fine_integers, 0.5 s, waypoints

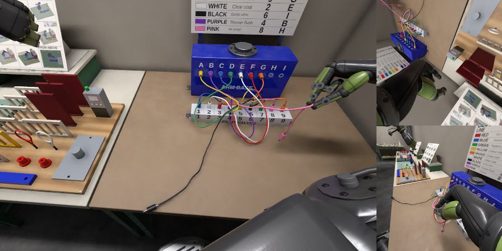R 238 -441 237, 1 60 -80, 94 26 20, 0, tips 14 40 125, 17 52 126, 7 45 62, -10 43 56, -22 42 51. L 663 137 333, 81 2 -59, 38 75 54, 14, tips 15 -26 124, 15 -68 126, 6 -43 74, -10 -40 66, -21 -39 60. Base. Head -26 49. Camera 91 -36 505, 59 -29 -75, -44 -90 0
23839,-44059,23697,-15516,-21815,-7366,0,1447,3997,12504,1654,5161,12565,655,4502,6239,-997,4274,5608,-2175,4166,5103,66314,13698,33310,7816,20954,4171,1431,1509,-2606,12424,1517,-6758,12553,616,-4317,7403,-954,-4001,6583,-2144,-3881,5977,0,0,0,-4522,8509

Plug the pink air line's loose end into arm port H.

23365,-43911,23174,-15544,-21817,-7256,0,1749,6297,11549,2078,3042,11614,655,4504,6228,-1008,4300,5592,-2124,4120,5149,66328,13720,33314,7816,20958,4176,1395,1586,-2536,12438,1514,-6788,12527,630,-4319,7413,-959,-4001,6566,-2143,-3881,5960,-4,1,0,-4500,8510
